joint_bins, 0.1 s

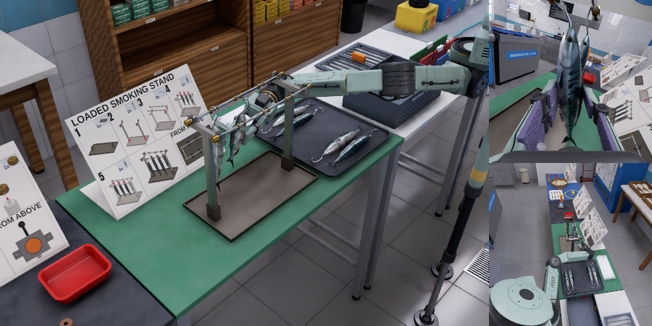R joints -70 109 114 81 150 91 54, 722 573 166, 0 100 -8, 96 2 28, 39. Torso joints 619. Base. Camera 126 1550 947, 41 -68 -61, -87 -50 -2

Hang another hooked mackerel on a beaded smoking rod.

128 130 131 128 130 124 134 72 128 128 128 128
